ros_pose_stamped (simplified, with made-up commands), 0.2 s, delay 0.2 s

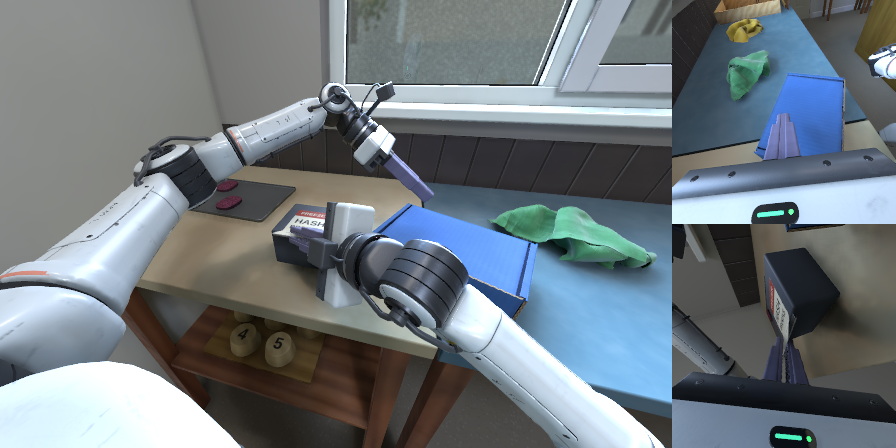R 387 301 106, 30 89 -34, -47 -17 -87, 6. L 611 145 143, 22 -76 -62, -96 -28 0, 0. Base. Head 34 33. Camera 144 50 351, 69 48 -54, 57 -82 0
right_pose: {position: {x: 0.3872, y: 0.3006, z: 0.1060}, orientation: {x: -0.764, y: 0.291, z: 0.023, w: 0.576}}
right_gripper: {position: 0.0062}
left_pose: {position: {x: 0.6114, y: 0.1450, z: 0.1429}, orientation: {x: 0.719, y: -0.540, z: 0.350, w: 0.263}}
left_gripper: {position: 0.0000}
base: {forward: 0.0000, left: 0.0000, turn_left: 0.000}
head: {pan: 0.601, tilt: 0.570}

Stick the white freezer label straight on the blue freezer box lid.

right_pose: {position: {x: 0.3877, y: 0.3010, z: 0.1132}, orientation: {x: -0.764, y: 0.291, z: 0.023, w: 0.576}}
right_gripper: {position: 0.0000}
left_gripper: {position: 0.0004}
base: {forward: -0.0002, left: 0.0001, turn_left: 0.000}
